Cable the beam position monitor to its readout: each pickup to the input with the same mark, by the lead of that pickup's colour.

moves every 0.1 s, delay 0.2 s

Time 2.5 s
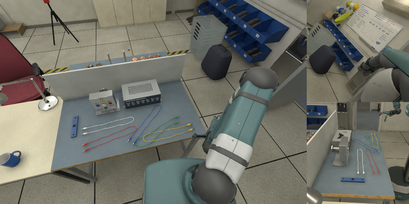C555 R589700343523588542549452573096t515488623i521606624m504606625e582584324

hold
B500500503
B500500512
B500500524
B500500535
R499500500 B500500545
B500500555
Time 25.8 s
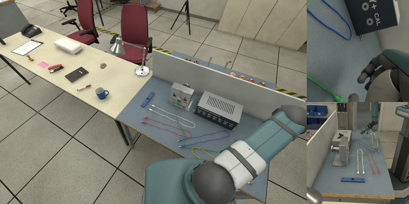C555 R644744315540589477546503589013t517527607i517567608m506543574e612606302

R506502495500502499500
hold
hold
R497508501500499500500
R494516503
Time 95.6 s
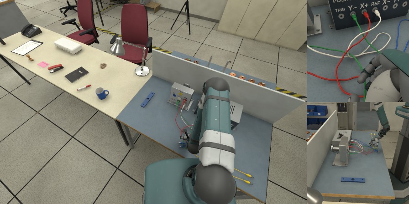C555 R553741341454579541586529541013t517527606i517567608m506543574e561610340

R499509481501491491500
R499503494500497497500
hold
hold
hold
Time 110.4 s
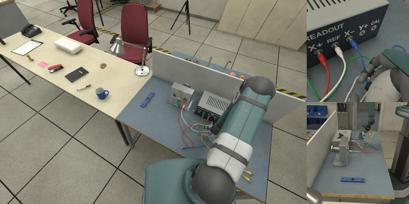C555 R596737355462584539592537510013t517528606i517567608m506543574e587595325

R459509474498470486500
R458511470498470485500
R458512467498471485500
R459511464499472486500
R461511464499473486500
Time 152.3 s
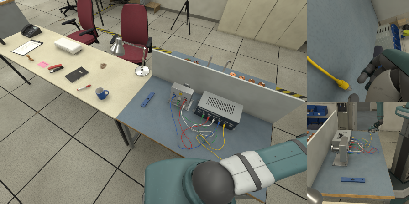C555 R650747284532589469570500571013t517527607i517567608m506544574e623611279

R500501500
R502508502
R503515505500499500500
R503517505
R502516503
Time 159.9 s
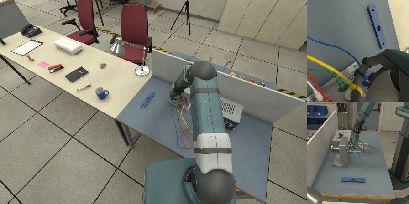C555 R547716409558580516422549540001t517534606i523555608m506545563e540589338

R503500505500501500500
R503500505
R502499504
R500498503
R499497503t503506497i498488492
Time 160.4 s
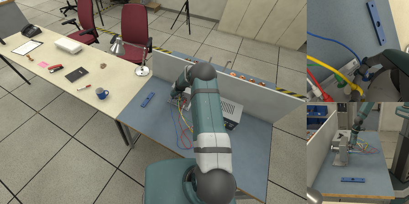C555 R549716412558580516423549541001t518534607i523555608m506545563e541591338

R499497503t503508495i498487490
R500497504t503511494i500485488
R500497503t502513494i503483488
Rt501514493i503482487
Rt501516491i504481485
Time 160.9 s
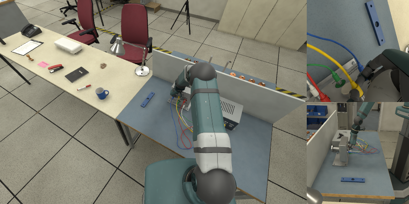C555 R548715412558580515423549541002t520534606i519555608m506545563e541591338

Ri505481485
hold
Rt501515492
hold
R502498502t501518490i505479482
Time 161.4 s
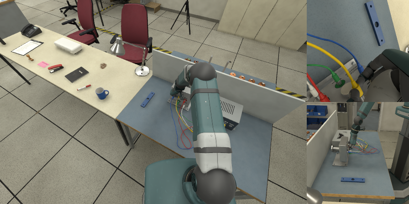C555 R548715412558580515423549541001t520534606i519555608m506545563e541591338

R504498505t502522487i507476478
R506497509t502522486
R508496511501501500500i506475478
R508496512t500523485i506476480
R506497509
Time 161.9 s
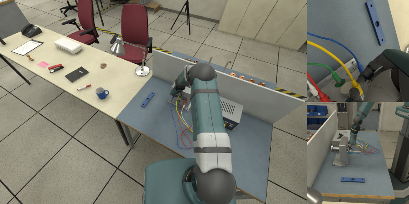C555 R550715414559579515423549541000t521535605i519556608m506545563e542592339

hold
R502496504
R501497502
R501497502
hold
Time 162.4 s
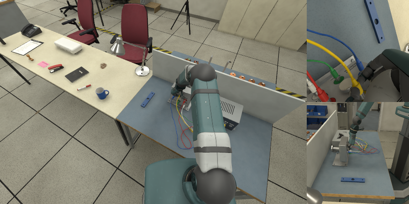C555 R550715415559580515423549541000t521536605i519556609m506545563e542593339

hold
R500497501
R499498500501500500500
R499498500
hold
R499498500
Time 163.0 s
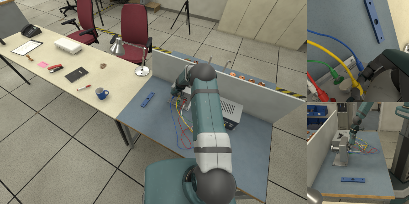C555 R549715414559580516423549541000t520536605i519556609m506545563e541592339

hold
hold
hold
R500498500t500512494i503486491
R500499500t500500499i500499500
Rt500498500i500502500
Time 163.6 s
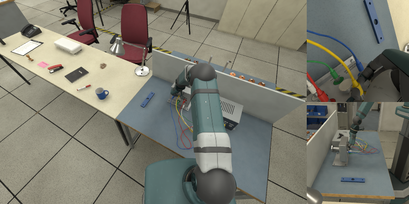C555 R549715414558580516423549541000t520536605i519556609m506545563e541592339

Rt500495501i500503499
Rt498490500i499511498m500499503
Rt497489500i499511498m500499507
Rt498496500i499507499m500498507
R501500500t499501501i500501500m500499507
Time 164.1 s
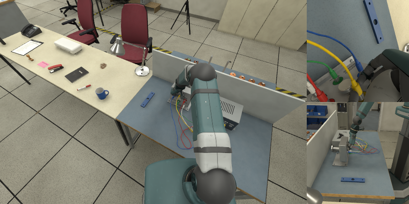C555 R549715414559579516423548541012t519528606i518564608m506544564e541592338

R499499499i500498500m500500505
R493494493500499500500t499502500
R486487486500497500500
R479482478500496500500m500500501
R477482473500496500500
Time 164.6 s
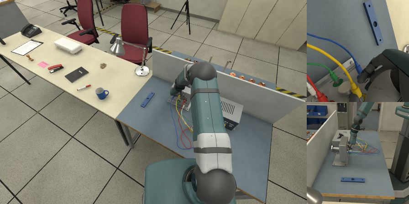C555 R547713412558580517422548541014t517527606i517567608m506543573e541590338

R485488481500497500500
hold
R500500500499500500500
hold
hold
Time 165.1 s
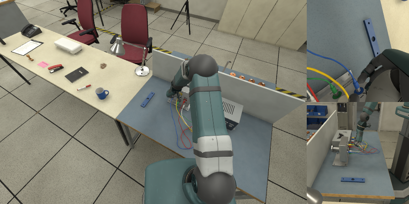C555 R540707404557579520420548537013t517527606i517567608m506543574e537580333

R481492485500496500500t499494500i499506500
R463485472501492500500t498485506i498517508
R453482471502490500500t499481514i498525517
R451485477502489500500t499474517i499530515
R455489482502490501500t501475511
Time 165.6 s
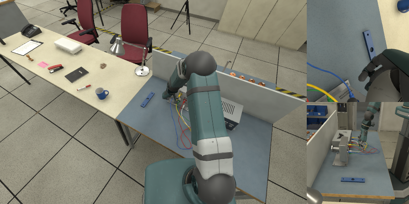C555 R530703397556579525418548531028t516518610i516578614m506543574e532574330

R461491485502492501500t501482503i501511499
R469492488501493501500t499491499
R477494491501495500500t499496499
R487497495
R495500498
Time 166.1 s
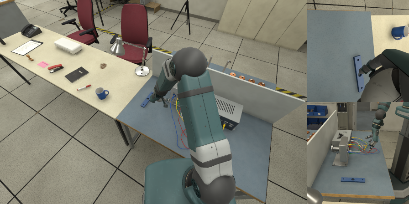C555 R509697389550578537414547519069t516489623i515602625m506543574e522567323

hold
R500500500500500500500
hold
R500500500
hold
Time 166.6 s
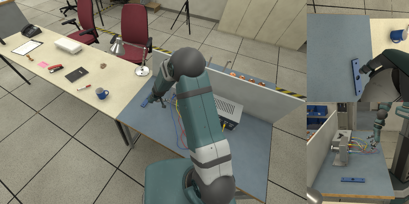C555 R507697388549578537413546518070t515488623i516602625m506543574e520566322

hold
hold
hold
hold
hold
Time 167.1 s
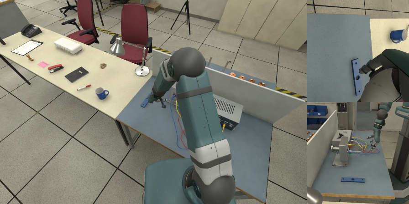C555 R507697388549579537413546518070t515488623i516602625m506543574e520566322

done
